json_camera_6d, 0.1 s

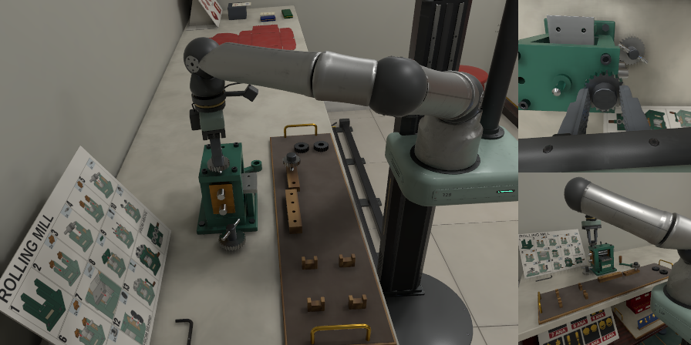R -92 -37 969, 7 83 56, 14 55 -83, 33. Base. Camera 718, -7 -83 -56
{"arm": {"position": [-0.092, -0.037, 0.969], "rotation": [0.989, -0.130, 0.076, 0.135, 0.547, -0.826], "gripper": 0.033}, "base": [0.000, 0.000, 0.000]}

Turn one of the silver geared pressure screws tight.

{"arm": {"position": [-0.092, -0.037, 0.969], "rotation": [0.902, -0.288, 0.321, 0.426, 0.482, -0.765], "gripper": 0.033}, "base": [0.000, 0.000, 0.000]}
